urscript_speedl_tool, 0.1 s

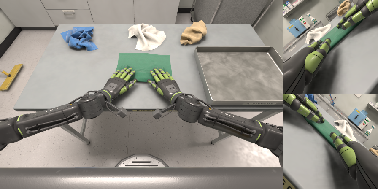R 80 539 346, -15 92 36, -30 -38 87, 31, tips 56 103 74, 27 145 95, 4 154 102, -18 145 97, -40 121 88. L -76 539 351, 20 92 34, -36 39 -85, 29, tips 55 -104 74, 27 -143 97, 5 -153 102, -18 -145 98, -40 -123 85. Base. Head 0 58. Camera 1325, 0 85 53, 100 0 0

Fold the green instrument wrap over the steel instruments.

speedl(in_tool([0.000, 0.000, 0.000, 0.00, 0.00, 0.00]), a=5) # right
rq_move(177) # right
set_thumb([0.015, -0.003, 0.000]) # right
set_index([0.000, -0.010, 0.007]) # right
set_middle([0.000, 0.000, 0.000]) # right
set_ring([0.000, 0.000, 0.000]) # right
set_little([0.000, 0.000, 0.000]) # right
speedl(in_tool([0.000, 0.000, 0.000, 0.00, 0.00, 0.00]), a=5) # left
rq_move(176) # left
set_thumb([0.000, 0.000, 0.000]) # left
set_index([0.000, 0.000, 0.000]) # left
set_middle([0.000, 0.000, 0.000]) # left
set_ring([0.000, 0.000, 0.000]) # left
set_little([0.000, 0.000, 0.000]) # left
set_base([0.000, 0.000, 0.00])
set_head([0.00, 0.00])
